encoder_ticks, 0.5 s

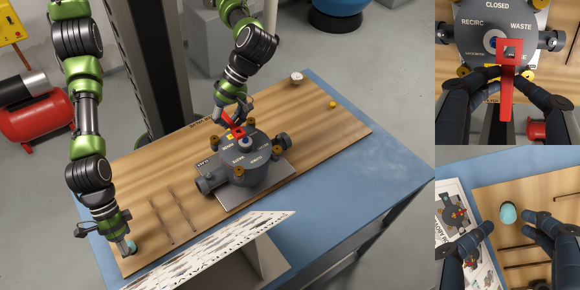R joints 20 26 50 14 -38 158, 639 -411 86, -1 0 -100, -99 11 1, 36, tips 0 -27 145, 12 26 147, -12 26 146. L joints -20 17 86 38 -87 111, 543 -20 216, 2 -1 -100, -2 -100 1, 13, tips 0 15 145, 12 -15 147, -12 -14 147. Torso joints 811. Base. Camera 1060 -338 903, -54 28 -79, 52 86 -5
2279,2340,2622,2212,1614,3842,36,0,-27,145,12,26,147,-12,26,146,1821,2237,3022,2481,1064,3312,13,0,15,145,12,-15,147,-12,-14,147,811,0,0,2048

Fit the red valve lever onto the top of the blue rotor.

2279,2340,2621,2212,1615,3842,37,0,-27,145,12,27,147,-12,26,147,1856,2209,2998,2505,1108,3229,0,0,3,140,12,-4,142,-12,-4,143,811,0,0,2048
